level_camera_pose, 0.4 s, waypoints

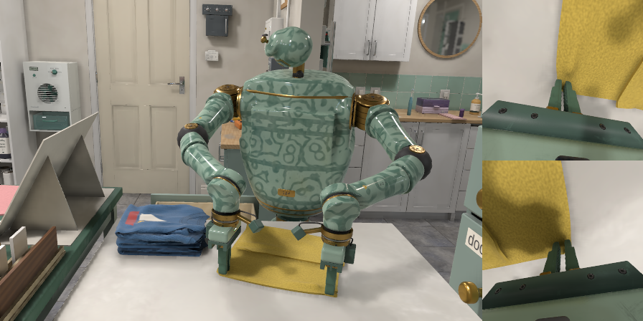R -23 530 925, 0 100 0, -29 -1 -96, 10. L 224 530 849, 0 100 2, 31 -1 95, 6. Base. Camera 1346, 1 26 96, 100 -3 0
R494632481500600500471499404010 L556632462500600502531499595006 B500500500

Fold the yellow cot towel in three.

R494633481499600500470499404005 L556633462500600502532498595007
